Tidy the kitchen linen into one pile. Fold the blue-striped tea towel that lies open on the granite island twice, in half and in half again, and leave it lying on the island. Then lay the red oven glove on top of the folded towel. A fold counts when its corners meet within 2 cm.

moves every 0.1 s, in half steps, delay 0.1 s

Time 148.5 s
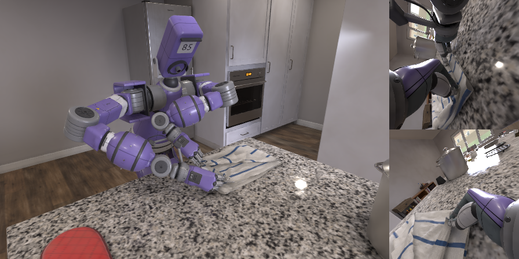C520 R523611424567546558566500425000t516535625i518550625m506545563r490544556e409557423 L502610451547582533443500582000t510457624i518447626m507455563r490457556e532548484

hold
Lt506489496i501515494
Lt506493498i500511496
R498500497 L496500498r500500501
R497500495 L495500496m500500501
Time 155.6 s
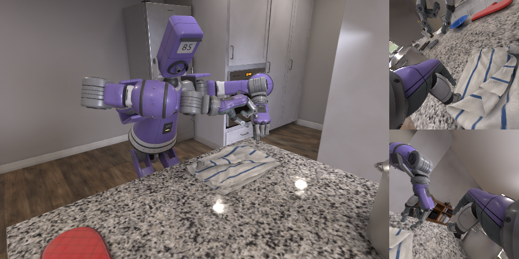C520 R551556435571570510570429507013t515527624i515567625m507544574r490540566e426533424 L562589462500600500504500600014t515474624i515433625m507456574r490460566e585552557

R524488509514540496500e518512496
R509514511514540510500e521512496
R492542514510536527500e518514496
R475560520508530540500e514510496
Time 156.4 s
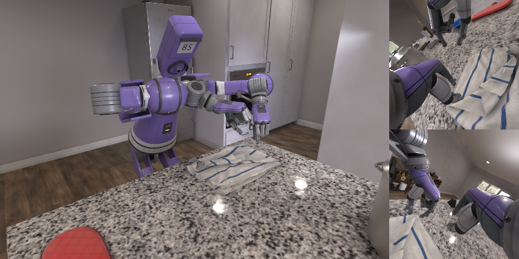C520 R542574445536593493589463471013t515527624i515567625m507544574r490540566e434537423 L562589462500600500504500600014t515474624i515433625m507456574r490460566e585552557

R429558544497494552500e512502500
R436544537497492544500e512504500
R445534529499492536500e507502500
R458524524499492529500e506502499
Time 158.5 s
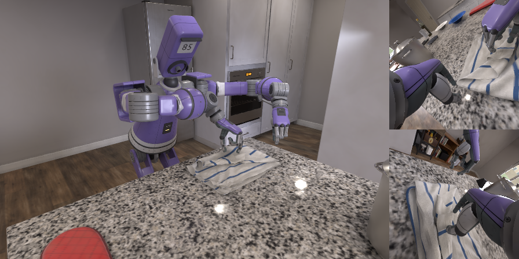C520 R539602467497599486598500479024t515520624i515574625m506544574r490540566e460545427 L587596475500600500512500599014t515474624i515433625m507456574r490460566e584557571

hold
L500500500
hold
R501502502501496502500
R501502502501490502500
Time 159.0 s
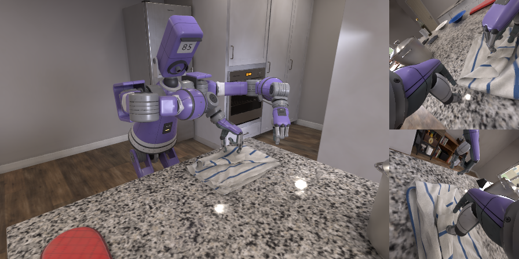C520 R539602467497599487598500479024t515520624i515574625m506544574r490540566e460545427 L587596475500600500512500599014t515474624i515433625m507456574r490460566e584557571

R502504503504482502500
R502504503506474506500
R503506505507470507500
R503506505507466507500
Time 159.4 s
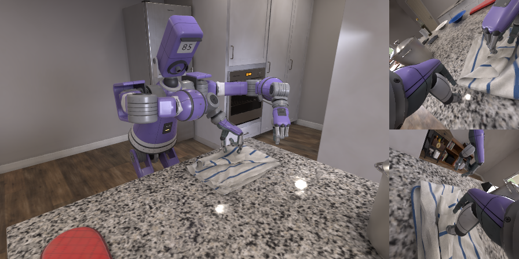C520 R539603467496599489600503494024t515520624i515574625m506544574r490540566e458546426 L587596475500600500512500599014t515474624i515433625m507456574r490460566e584557571

R503506505507466507500
R503506505509466506500
R504506507509466506500
R504506507509466506500e499506498
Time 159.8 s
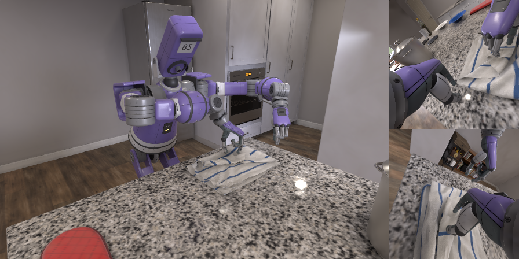C520 R540605469493600493598508518024t515520624i515574625m506544574r490540566e457548425 L587596475500600500512500599014t515474624i515433625m507456574r490460566e584557571

R504506507506468506500 Le500494500
R503508505505474504500
R502514503504484502500
R500520500502492503500
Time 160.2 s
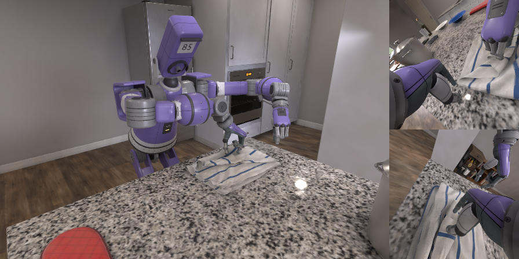C520 R540606470491600496592510538024t515520624i515574625m506544574r490540566e458550425 L587596475500600500512500599014t515474624i515433625m507456574r490460566e584556571

R500522500501496502500
R500522500
R500514500
hold
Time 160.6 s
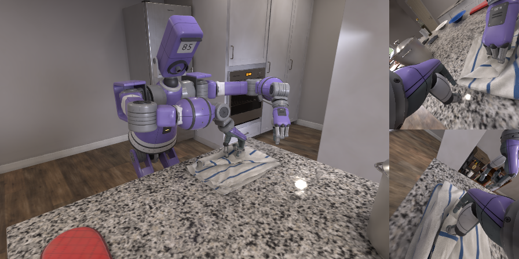C520 R540610470490599496591510540024t515520624i515574625m506544574r490540566e458553425 L587596475500600500512500599014t515474624i515433625m507456574r490460566e584556571

hold
R497500499t500503500i500498500
R494500499t500505500i500495500
R492500498500502500500
R492500498t500504500i500495500
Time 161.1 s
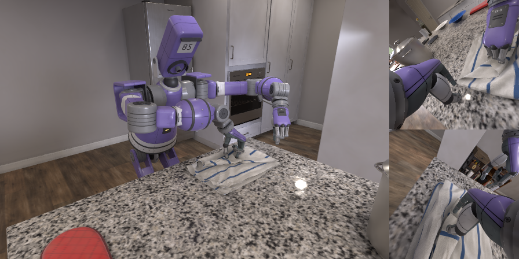C520 R540611470491599496591510540019t515523624i515571625m506544574r490540566e457553425 L587596475500600500512500599014t515474624i515433625m507456574r490460566e584556571

R492500498t500503500i500495500
R493500497499502498500t500503500i500495500
R493500497t500503500i500495500
R492500498502502499500t500504500i500495500
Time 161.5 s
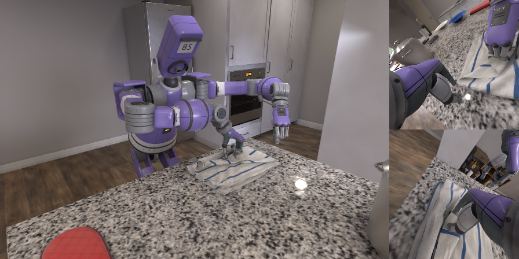C520 R538611469491600496592510539012t515527624i515565625m506544574r490540566e456553424 L587596475500600500512500599014t515474624i515433625m507456574r490460566e584556571

R492500498i500495500
R493500497t500504500i501495500
R493500497500502500500t500504500i501495500
R494502499t500504500i501495500
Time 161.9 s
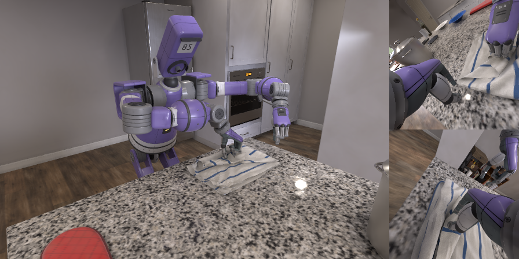C520 R537611469492600497592509538005t515531624i516559626m506544574r490540566e454553424 L587596475500600500512500599014t515474624i515433625m507456574r490460566e584556571

R496502500t500504500i500495500
Rt500504500i500495500
Rt500504500i501494499
Rt500504500i501494498
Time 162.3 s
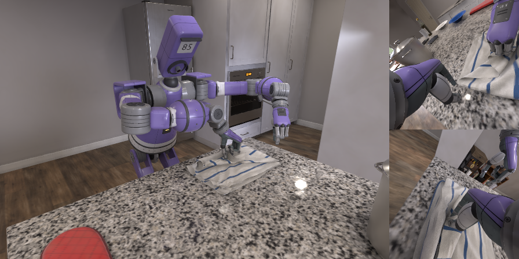C520 R536611469491600497592509537000t515536624i516553626m506544574r490540566e453553424 L587596475500600500512500599014t515474624i515433625m507456574r490460566e584556571

Rt500504500i501495498
Rt500505500
Rt500507499
Rt500504499i500499500
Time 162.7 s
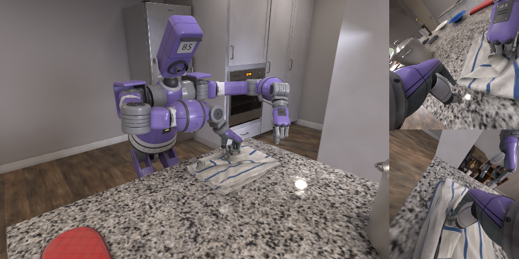C520 R536611469491600497592509537000t515538625i517552625m506544574r490540566e453553424 L587596475500600500512500599014t515474624i515433625m507456574r490460566e584556571

Rt501510497i501493498m500500499r500500499
R499498498t501516494i502486495m500500497r500500497
R499490498501502497500t502519493i503483493
R500480496501506497500m500500497r500500497
R499474494501508497500m500500497r500500497
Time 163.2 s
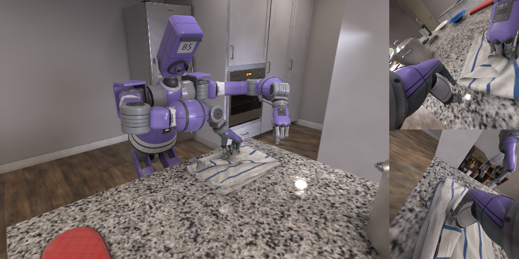C520 R536609469493600497593508537000t515539625i517552626m506544572r490540564e452552423 L587596475500600500512500599014t515474624i515433625m507456574r490460566e584556571

R499470494501508497500m500500497
R499472494502506496500m500500497r500500497
R499476494502506496500m500500497r500501497
R500486496m500500497
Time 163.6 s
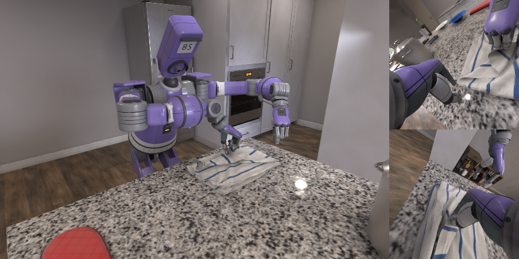C520 R536604467495600499595506532000t515539625i517552626m507544568r490540560e450550423 L587596475500600500512500599014t515474624i515433625m507456574r490460566e584556571

Rm500500497r500501497
Rm500500497r500501498
hold
Rm500501498r500501499
